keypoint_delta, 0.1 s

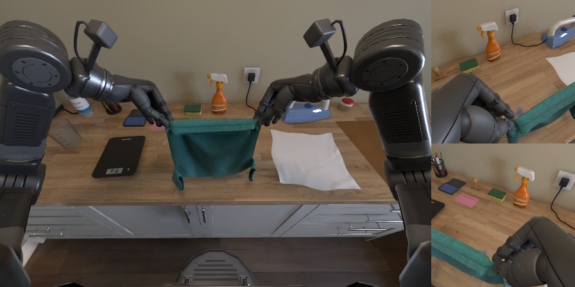R 110 255 310, -50 85 -16, -15 10 98, 0, tips 15 40 125, 22 53 126, 3 48 125, -12 47 122, -28 49 109. L -123 255 309, 50 85 -16, -15 -9 -98, 0, tips 16 -39 124, 22 -52 126, 3 -46 125, -12 -47 122, -28 -49 109. Base. Head 0 48. Camera 1479, 0 74 67, 100 0 0

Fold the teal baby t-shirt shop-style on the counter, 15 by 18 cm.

R508487477485490495485490495t507550465i496468482m503487492r500500500l500501500 L494487477513489495513490495t508450466i495531483m503513492r500500500l500499500 B500500500 E499499
